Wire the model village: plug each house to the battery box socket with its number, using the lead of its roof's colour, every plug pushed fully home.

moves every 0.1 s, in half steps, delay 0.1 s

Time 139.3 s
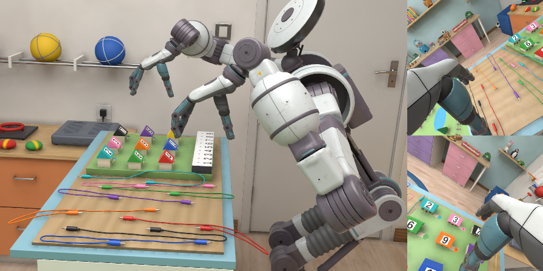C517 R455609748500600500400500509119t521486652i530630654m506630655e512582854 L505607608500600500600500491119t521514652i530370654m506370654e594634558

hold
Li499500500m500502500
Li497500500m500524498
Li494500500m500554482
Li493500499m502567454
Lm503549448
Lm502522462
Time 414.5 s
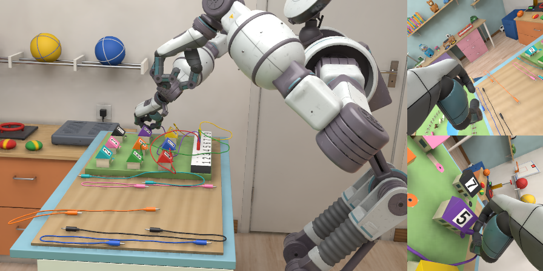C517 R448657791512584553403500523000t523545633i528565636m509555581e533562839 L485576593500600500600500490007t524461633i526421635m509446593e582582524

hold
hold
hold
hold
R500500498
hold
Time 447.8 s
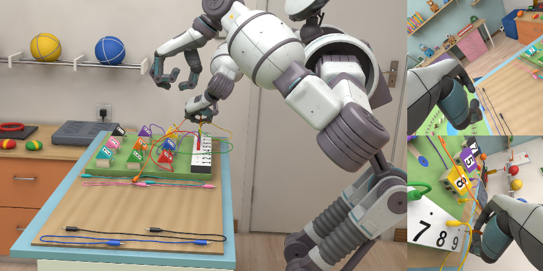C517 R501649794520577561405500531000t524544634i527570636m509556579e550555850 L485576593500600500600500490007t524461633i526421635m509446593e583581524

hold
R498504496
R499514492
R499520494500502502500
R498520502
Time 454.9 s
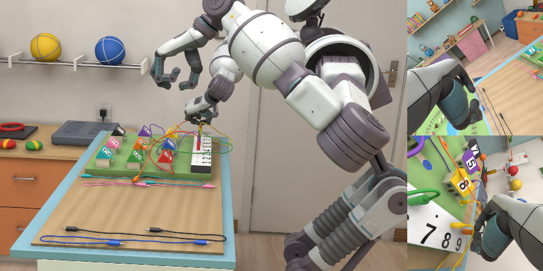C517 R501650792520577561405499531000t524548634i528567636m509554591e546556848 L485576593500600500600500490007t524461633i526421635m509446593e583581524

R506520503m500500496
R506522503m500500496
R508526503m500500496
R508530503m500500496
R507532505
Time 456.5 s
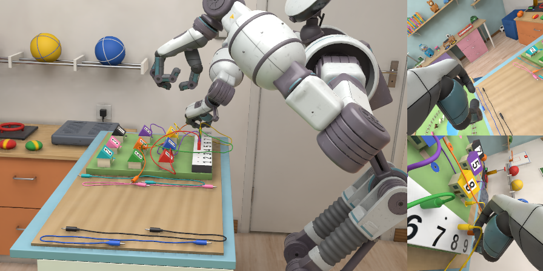C517 R501654791519577561405499531000t519550632i528562633m509556579e545558848 L485576592500600500600500490007t524461633i526421635m509446593e583581524

hold
Rt507512495i502491495
Rt506509497i501493497m500500501
Rt506507498i501496498m500500502
Rt505504499i500498499m500499504
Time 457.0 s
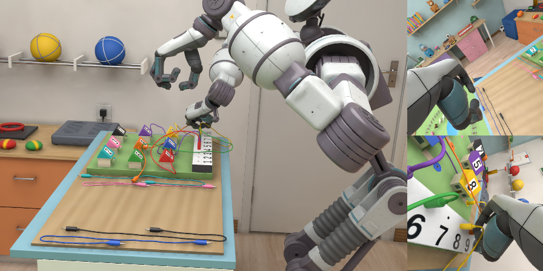C517 R502655791520577561405500531000t519550632i528562634m509556579e545559848 L485576593500600500600500490007t524461633i526421635m509446593e583581524

Rt505504500m500499505
Rt505505499
Ri501497499m500500503
Rt505506498i501496498
Rt505507498
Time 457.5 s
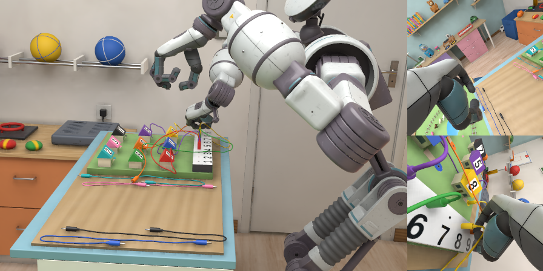C517 R502655792520577561405500531000t520550633i529562634m509555585e545559848 L485576593500600500600500490007t524461633i526421635m509446593e583581524

Rt505507497i501495497
Ri501494497m500500499
Rt505508497
Rt505509496i501493496
Rm500500499
Rt505510495i500492495m500500499
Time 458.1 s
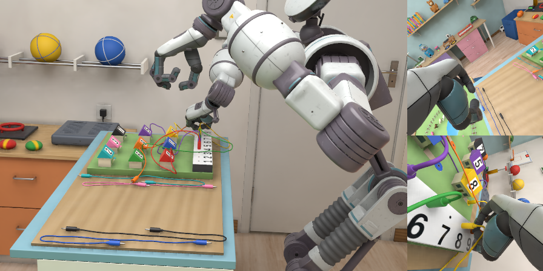C517 R502655792520577561405500531000t521551633i531562634m509555585e545559848 L485576593500600500600500490007t524461633i526421635m509446593e583581524

Rm500500498
Rt505510495i500491495
R500500502t506511495i502490494
Rt506512495m500500499
Rt506512494i501490493m500500498
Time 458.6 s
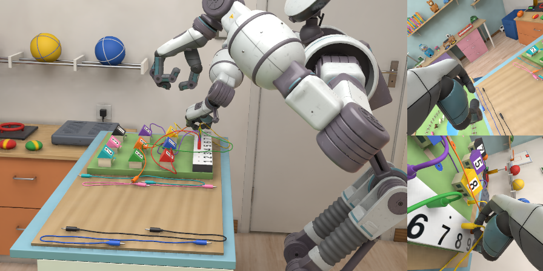C517 R502655792520577561405500531000t520551633i529562634m509555582e545559848 L485576593500600500600500490007t524461633i526421635m509446593e583581524

Rt506513494i502489493
Rt506513493m500501498
Rt506514493i502488492
Rt506513494i502489493
R500498502t506511494i502490493
R500492502t505503497i500499497m500499504
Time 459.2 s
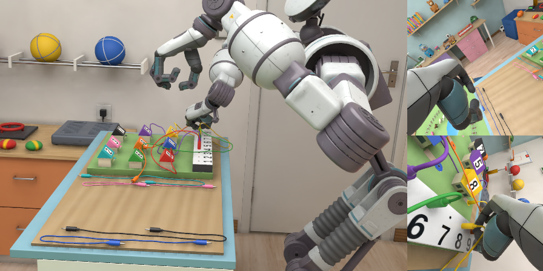C517 R502655792520577561405500531000t520551633i529562634m509556580e545559848 L485576593500600500600500490007t524461633i526421635m509446593e583581524

R500490500t504490501i498512500m500500507e500488500
R500492500t503485501i497518501m500498510
R500494498t503486502i497516502m500499509
R498488496i498511502
R497480494t501497500i499506501
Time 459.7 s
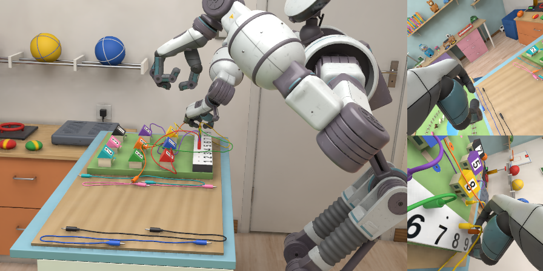C517 R502653791520577561405500531010t524537634i526580635m509554592e545557848 L485576593500600500600500490007t524461633i526421635m509446593e583582524

R495468489
R495460487t500501500i500501500
R497456492t500505499i500496499m500500499
R500454498t500501500i500499500m500501500e513474506
R500448500t500501500i500496500e514468502
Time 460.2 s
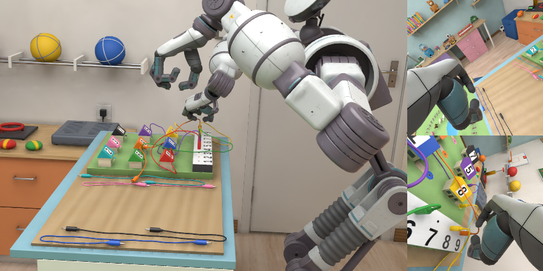C517 R501643790520577561405500531008t524539633i526580635m509554592e547553848 L485576593500600500600500490007t524461633i526421635m509446593e583581524

R500444500t500502499i500496499m500500499
R500448500t501509496i502491496m500500496
R498456500t500499500i500499500m500500501
R500480500t500497501
Ri499504502
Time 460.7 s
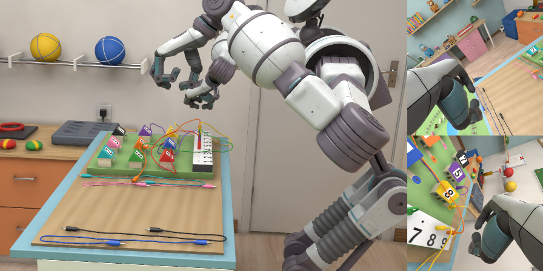C517 R501632789520577561405500531005t524540632i526576634m509554592e551547849 L485576593500600500600500490007t524461633i526421635m509446593e583582524

hold
hold
R500500500
B499501500
B498504500
B496508500
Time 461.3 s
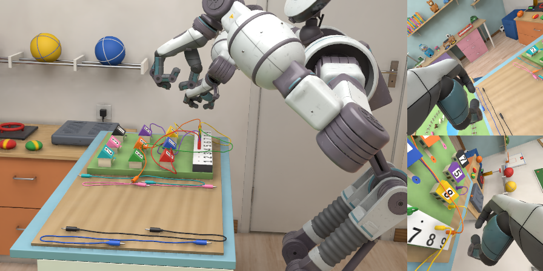C517 R501632789520577561405500531008t524538633i526578635m509555593e551547849 L485576593500600500600500490007t524461633i526421635m509446593e583582523

B494512500
B492516500
B490520500
B489523500
B487526500
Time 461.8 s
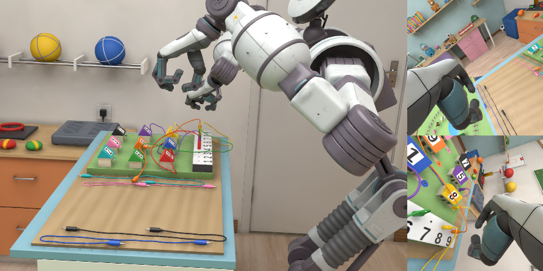C517 R504632782520577561405500531008t524538633i526578635m509555593e554547840 L488576585500600500600500490007t524461633i526421635m509446593e586581515

B486529501
B484532501
B483534500
B482536500
B482538500
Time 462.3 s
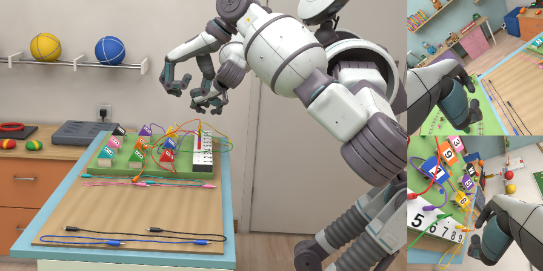C517 R511632765520577561405500531008t524538633i526578635m509555593e561547823 L494576568500600500600500491007t524461633i526421635m509446593e593581498

B481539501
B480540500
B479541500
B479542500
B479542501
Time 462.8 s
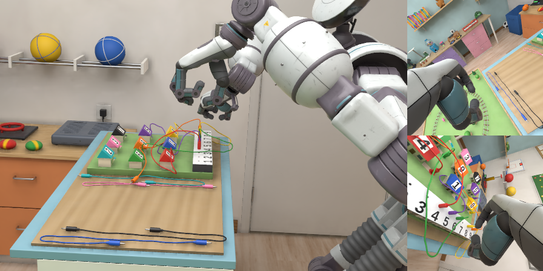C517 R519632744520577561405500531008t524538633i526578635m509555593e569547802 L503576547500600500600500491007t524461633i526421635m509446593e601581476

B480542501
B480541500
B481540500
B481538500
B482537501
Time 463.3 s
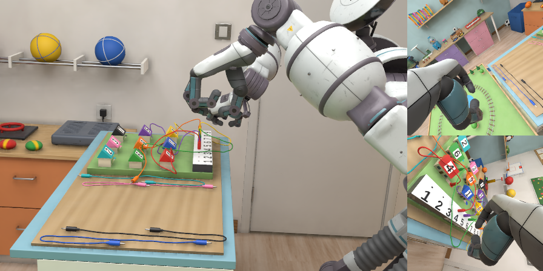C517 R527632722520577561405500531008t524538633i526578635m509555593e577547780 L511576525500600500600500491007t524461633i526421635m509446593e610582455

B482535501
B484533500
B485530500
B487527500
B488524501
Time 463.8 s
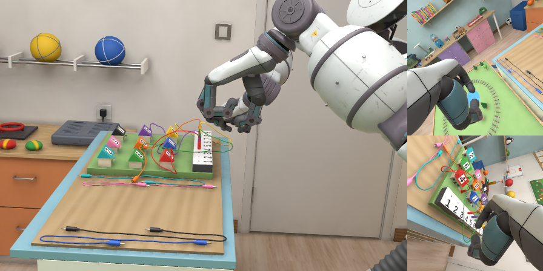C517 R533632704520576561405500531008t524538633i526578635m509555593e583547763 L518576507500600500600500491007t524461633i526421635m509446593e617582438

B490520500
B492517500
B494513500
B495510500
B497506500
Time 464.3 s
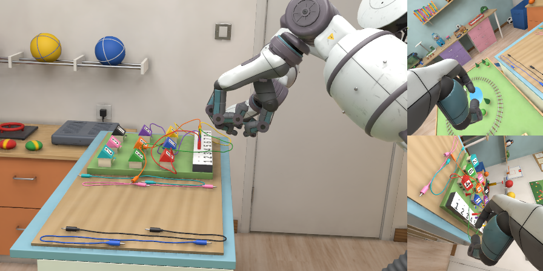C517 R537632695520576561405500531008t524538633i526578635m509555593e586547755 L522576498500600500600500491007t524461633i526421635m509446593e620582430

hold
hold
hold
R474502497496506502500
R449502490492514503500
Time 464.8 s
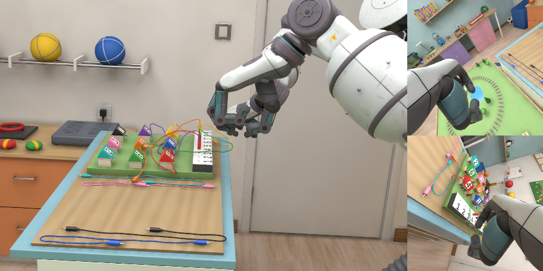C517 R537632694520577561405500531008t524538633i526578635m509555593e586548754 L522576498500600500600500491007t524461633i526421635m509446593e620582429

R427504485487524505500e461498475
R421506485485530506500e455500469
R423506487485534508500e459504473
R431506490483534510500e467510476
R437502491484534514500
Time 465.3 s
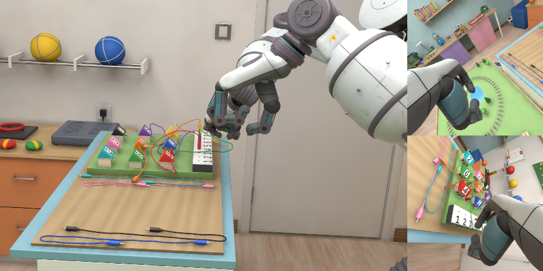C517 R520634690529584546415501553008t524538633i526578635m509555593e576548747 L522576497500600500600500491007t524461633i526421635m509446593e620581429

R443504491484534514500
R445502492486534515500
R445504492486534515500
R447506490488534515500e476508483
R449504490488534517500e476508481
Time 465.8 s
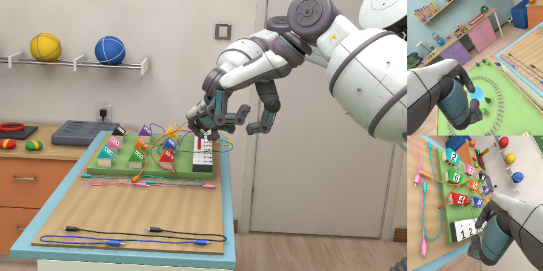C517 R505635687529592525435500576008t524538633i526578635m509555593e569552743 L522576497500600500600500491007t524461633i526421635m509446593e620582429

R449502490490534517500e476508481
R451506492490534517500e478516483
R449502490492534519500e476512481
R451504490492534519500e476512479
R451502490494534519500e473500475
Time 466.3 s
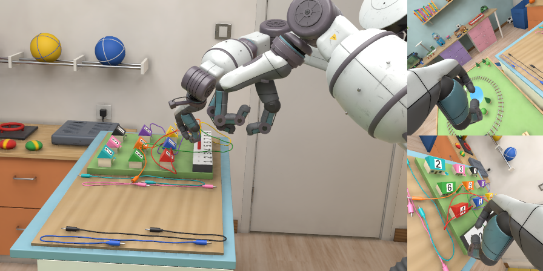C517 R492636684520598509461500592008t524538633i526578635m509555593e563554738 L522576497500600500600500491007t524461633i526421635m509446593e620581429

R451506490494534519500e472488466
R449504490496534520500e470488466
R449504488498534520500e470498466
R449506488500534520500e470508466
R445504488500534520500
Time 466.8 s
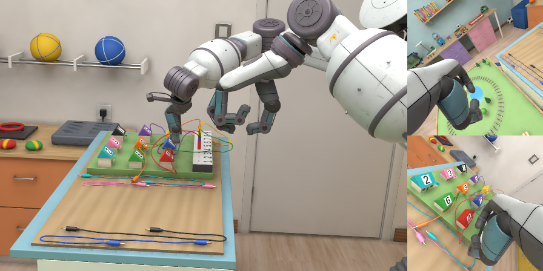C517 R478638681505600500490500600008t524538633i526578635m509555593e556554730 L522576497500600500600500491007t524461633i526421635m509446593e620582429

R443504489500534520500
R441506489502534520500
R439510487504534521500
R437518485506534521500e458518443
R439536487506534519500
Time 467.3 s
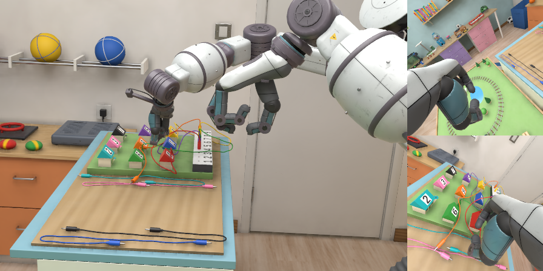C517 R463639678488599502521500598008t524538633i526578635m509555593e547559719 L522576497500600500600500491007t524461633i526421635m509446593e620581429

R443550487506532519500
R461564491505524513500
R476564495503514508500
R490554499e490528483
R498542500e495518491
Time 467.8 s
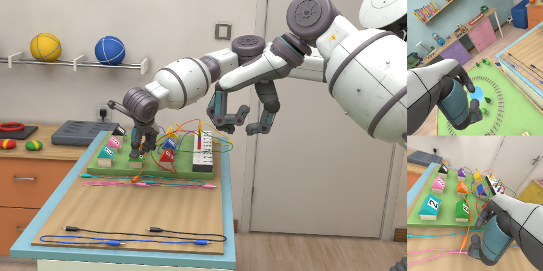C517 R452653676479597510541500591008t524538633i526578635m509555593e540569708 L522576497500600500600500491007t524461633i526421635m509446593e620581429

R500522500
hold
R500500500
hold
hold
R491514505
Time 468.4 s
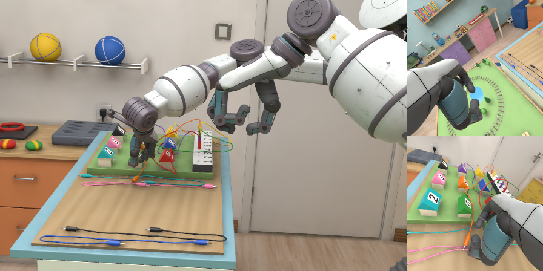C517 R452657676478597510541500591008t524538633i526578635m509555593e539570707 L522576497500600500600500491007t524461633i526421635m509446593e620582429

R479528510
R468546514
R464554514502500502500
R473556509e491530475
R487552505e492526481
